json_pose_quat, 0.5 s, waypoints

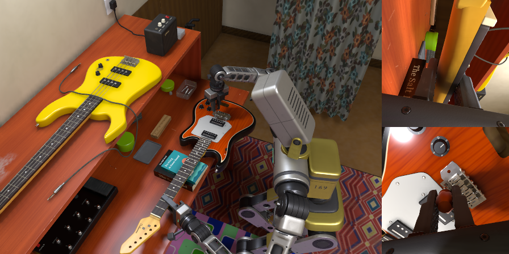R 369 -386 108, 2 5 -100, -73 -68 -5, 19. L 518 145 85, 78 -63 -1, -3 -5 100, 22. Base. Camera 263 916 1368, 12 -67 -73, -99 -15 -3
{"right": {"position": [0.369, -0.386, 0.108], "rotation": [0.029, -0.917, 0.398, 0.001], "gripper": 0.019}, "left": {"position": [0.518, 0.145, 0.085], "rotation": [0.624, 0.651, 0.289, 0.322], "gripper": 0.022}, "base": [0.000, 0.000, 0.000]}

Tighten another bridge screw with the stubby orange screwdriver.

{"right": {"position": [0.364, -0.386, 0.104], "rotation": [0.020, -0.528, 0.849, 0.017], "gripper": 0.010}, "left": {"position": [0.518, 0.145, 0.081], "rotation": [0.623, 0.652, 0.291, 0.320], "gripper": 0.000}}
